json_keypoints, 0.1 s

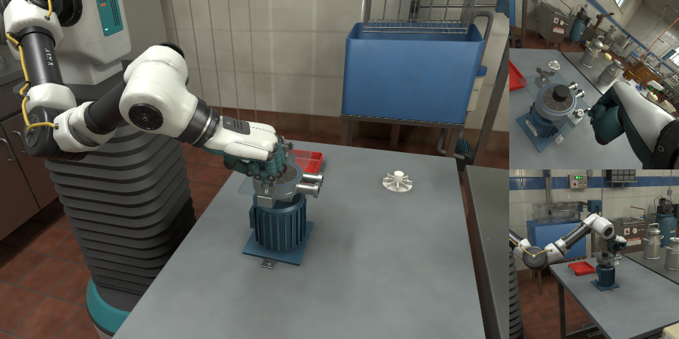R 595 -398 210, 17 18 -97, 92 33 22, 0, tips 21 44 80, 17 48 124, 6 43 75, -10 40 66, -23 39 60. Base. Camera 745 -889 552, -27 80 -53, 96 29 -6
{"arm": {"points": [575.1, -419.7, 326.7, 586.0, -401.4, 208.2, 604.3, -394.7, 212.6], "thumb": [20.7, 44.2, 80.1], "index": [17.2, 47.6, 124.5], "middle": [5.8, 43.3, 74.8], "ring": [-10.3, 39.8, 66.4], "little": [-22.5, 38.6, 59.6]}, "base": [0.0, 0.0, 0.000]}

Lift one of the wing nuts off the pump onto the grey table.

{"arm": {"points": [580.9, -411.3, 353.1, 585.2, -398.3, 233.5, 602.8, -389.4, 236.8], "thumb": [20.8, 44.1, 79.8], "index": [16.9, 47.8, 124.6], "middle": [5.8, 43.3, 74.7], "ring": [-10.4, 39.8, 66.3], "little": [-22.1, 39.0, 59.8]}, "base": [0.1, -0.1, 0.000]}
